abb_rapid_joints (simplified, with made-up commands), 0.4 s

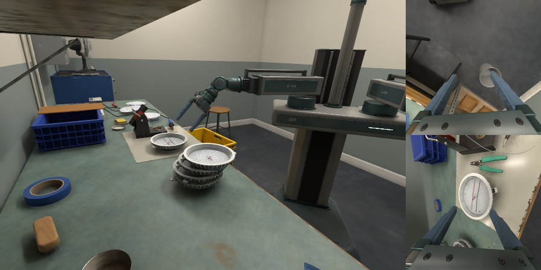R joints 63 19 19 16 -48 -114, 366 -679 107, 49 -50 -72, -51 51 -70, 80. L joints 0 155 188 0 -90 0, 793 170 40, 0 0 -100, 0 100 0, 80. Torso joints 550. Camera 1220 -340 397, -90 -27 -35, -29 96 3
T_ROB_R: MoveAbsJ [62.9,19.0,19.0,16.2,-48.4,-114.0], v10, fine, tool0;
T_ROB_R: g_MoveTo 79.7;
T_ROB_L: MoveAbsJ [0.0,155.1,187.5,0.0,-90.1,0.0], v10, fine, tool0;
T_ROB_L: g_MoveTo 80.0;
Set_torso [549.8];

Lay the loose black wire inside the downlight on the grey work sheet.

T_ROB_R: MoveAbsJ [63.4,12.4,12.4,18.1,-46.4,-115.6], v80, fine, tool0;
T_ROB_R: g_MoveTo 79.9;
